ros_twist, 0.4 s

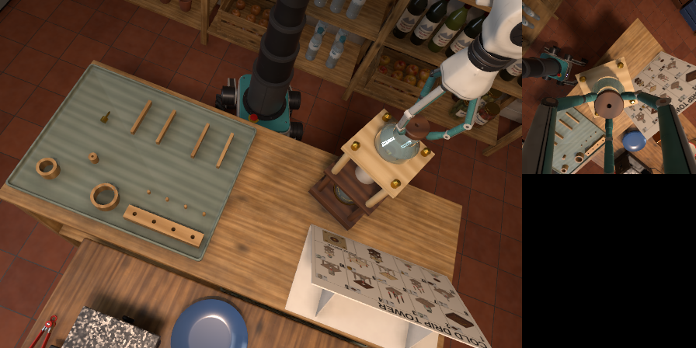R 574 171 423, 1 0 -100, 99 -12 1, 51, tips 0 -32 199, 28 16 200, -28 16 200. Base. Camera 954 -242 1037, -39 14 -91, 2 99 15

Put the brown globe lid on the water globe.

twist: {linear: {x: -0.001, y: -0.002, z: -0.023}, angular: {x: 0.00, y: 0.00, z: 0.00}}
gripper: {position: 0.037}
thumb: {thumb_x: 0.000, thumb_y: 0.000, thumb_z: 0.000}
index: {index_x: 0.000, index_y: 0.000, index_z: 0.000}
middle: {middle_x: 0.000, middle_y: 0.000, middle_z: 0.000}
cmd_vel: {linear: {x: 0.000, y: 0.000}, angular: {z: 0.000}}
